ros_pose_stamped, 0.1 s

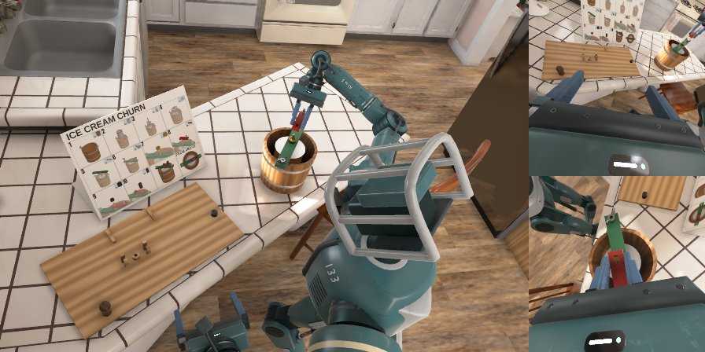R 263 -530 259, 10 57 -81, 99 -15 1, 26. L 357 165 298, 44 -77 -45, -84 -53 9, 110. Base. Camera 283 521 1150, 3 -66 -75, -97 -21 15
right_pose: {position: {x: 0.2634, y: -0.5297, z: 0.2595}, orientation: {x: -0.723, y: -0.620, z: -0.233, w: 0.195}}
right_gripper: {position: 0.0255}
left_pose: {position: {x: 0.3565, y: 0.1655, z: 0.2983}, orientation: {x: 0.759, y: -0.389, z: 0.437, w: 0.286}}
left_gripper: {position: 0.1100}
base: {forward: 0.0000, left: 0.0000, turn_left: 0.000}

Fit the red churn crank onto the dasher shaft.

right_pose: {position: {x: 0.2633, y: -0.5295, z: 0.2556}, orientation: {x: -0.723, y: -0.620, z: -0.232, w: 0.195}}
right_gripper: {position: 0.0000}
left_pose: {position: {x: 0.3566, y: 0.1655, z: 0.2982}, orientation: {x: 0.759, y: -0.389, z: 0.437, w: 0.286}}
